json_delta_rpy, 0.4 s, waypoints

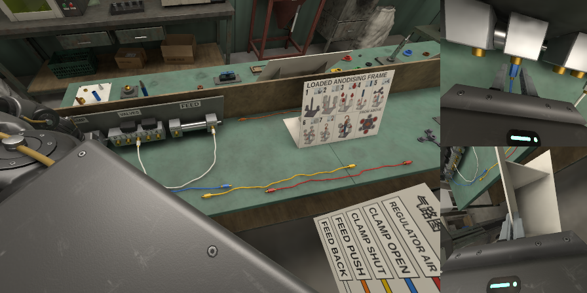R 330 -375 320, 6 62 -79, 53 -69 -50, 3. L 196 739 63, 18 17 -97, 70 -71 0, 28. Base. Head 33 55. Camera 111 39 737, 48 31 -82, 54 -84 0

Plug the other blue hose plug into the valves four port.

{"right": {"position": {"x": -0.2, "y": 0.0, "z": 0.8}, "rotation": {"roll": 0.3, "pitch": 0.1, "yaw": 0.0}, "grip": 0.00}, "left": {"position": {"x": -7.3, "y": -29.2, "z": 46.4}, "rotation": {"roll": -0.3, "pitch": 0.4, "yaw": -3.1}}, "base": {"forward": 0.1, "left": 0.0, "turn_left": 0.0}}
